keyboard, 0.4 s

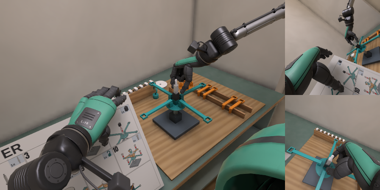R 97 380 571, -26 95 -17, -56 0 83, 17, tips 15 24 125, 15 69 126, 7 43 74, -10 40 66, -21 39 60. L -99 298 333, 1 74 67, -38 62 -68, 96, tips 15 12 123, 21 -106 124, 4 -106 125, -13 -107 122, -28 -104 102. Base. Camera 565, -5 57 82, 100 9 0

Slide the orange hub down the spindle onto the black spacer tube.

R> d24 r4 w70 i2 e9 l3 z28 thumb 0 -21 0 index 0 20 0
